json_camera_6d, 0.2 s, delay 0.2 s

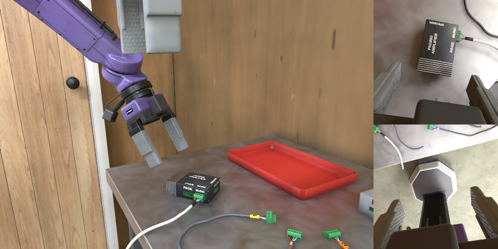R -40 -82 289, 4 97 25, 39 22 -89, 94. L -38 58 613, 47 88 -2, -49 24 -84, 94. Camera 290, -4 -97 -25
{"right": {"position": [-0.040, -0.082, 0.289], "rotation": [0.919, -0.133, 0.371, 0.392, 0.217, -0.894], "gripper": 0.094}, "left": {"position": [-0.038, 0.058, 0.613], "rotation": [0.734, -0.402, -0.547, -0.493, 0.239, -0.837], "gripper": 0.094}}

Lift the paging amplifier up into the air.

{"right": {"position": [-0.040, -0.082, 0.289], "rotation": [0.919, -0.133, 0.370, 0.392, 0.217, -0.894], "gripper": 0.094}, "left": {"position": [-0.024, 0.077, 0.610], "rotation": [0.734, -0.403, -0.547, -0.492, 0.238, -0.837], "gripper": 0.094}}
